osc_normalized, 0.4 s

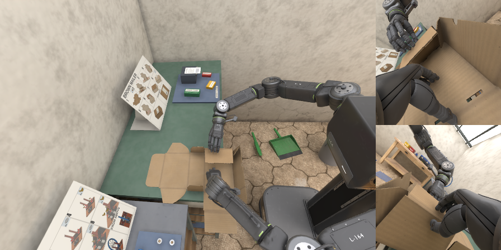R 562 -104 75, 9 48 -87, 12 86 49, 26, tips 14 30 102, 17 67 105, 3 70 105, -11 77 103, -23 78 91. L 567 50 13, 4 0 -100, -8 100 -1, 78, tips 14 5 105, 18 -84 106, 3 -87 104, -11 -86 103, -24 -85 87. Base. Camera 577 416 844, 14 -65 -75, -99 -11 -10

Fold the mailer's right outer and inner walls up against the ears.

[0.009, -0.010, -0.034, -0.125, -0.007, 0.022, -0.58, 0.002, 0.001, 0.002, 0.006, 0.028, -0.003, 0.000, 0.000, 0.000, 0.000, 0.000, 0.000, 0.000, 0.000, 0.000, 0.001, 0.002, 0.000, 0.000, 0.000, 0.000, -0.94, 0.000, 0.000, 0.000, 0.000, 0.000, 0.000, 0.000, 0.000, 0.000, 0.000, 0.000, 0.000, 0.000, 0.000, 0.000, 0.000, 0.000, 0.000]
